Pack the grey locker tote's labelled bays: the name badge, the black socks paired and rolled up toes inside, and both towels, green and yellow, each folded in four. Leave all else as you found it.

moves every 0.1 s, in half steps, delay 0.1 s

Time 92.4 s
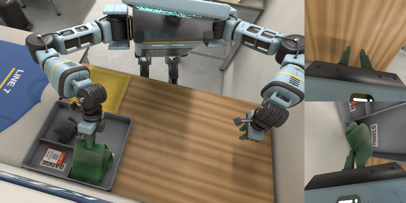C563 R455682295487584448520554582008e404640374 L612694311500600500524500597030e648634378

R518572576525500494500
R517574568525500494500
R516572562525500494500
R515568556523498494500
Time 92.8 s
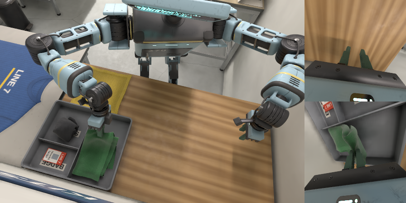C563 R459698311491593463522538590008e401644377 L612694311500600500524500597030e648634378

R513562553521500495500
R512554547519500495500e498512500
R510546539518500497500e500508498
R507536529514500498500e500508498
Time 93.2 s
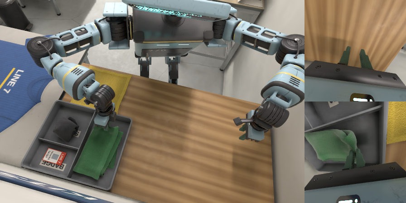C563 R461710321495597478523523595008e401648377 L612694311500600500524500597030e648634378

R505524521510500496500e500506500
R504510512
R501504504
hold
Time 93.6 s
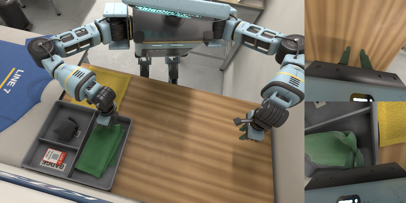C563 R462715325496598483523518596008e401649377 L612694311500600500524500597030e648634378

hold
hold
R500500500500500500533 L484502517500498502540
R500498500 L466504538501494504500
R500488502 L445506561499490506500
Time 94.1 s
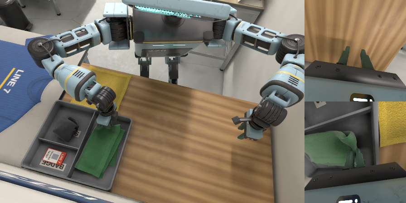C563 R462715325496598483523518596008e400649377 L609695313499600500523500597041e648634379

R500472502 L430510580499488508500
R503442504 L423512587501486508500
R511420508502498500500 L423510587501486508500e508488515
R535434527506494499500 L423510587501486508500
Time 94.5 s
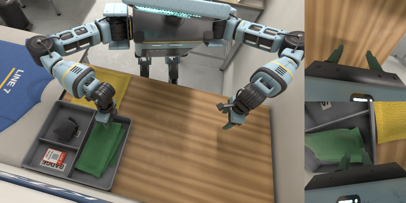C563 R462708326496598483523518596033e400647378 L596696328495600499515502599070e652634383

R559464551508488501500 L423512589504486510500
R578488567510484500500e529478469 L421512588504486510500
R587498573510482500500e538474461 L421512588503484508500
R589504577512480498500 L421510588501486508500
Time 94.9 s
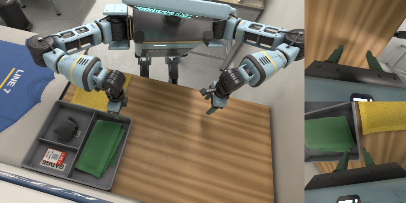C563 R476699337497599488514512598041e404642374 L577699349489599499503501600070e652631384

R589506577512480498500 L425510585501486508500e470480478
R590506579512480498500 L440510568503488508500e471480480
R587504575510482498500 L459506547503492506500
R568504560510486498500 L480502526
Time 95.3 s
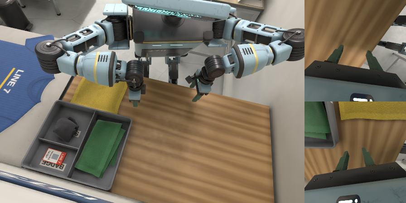C563 R495700354499600496499504600041e417638363 L563701365484599498493501600070e646627379

R549502543508490497500
R526502522504494497500
hold
R500500500
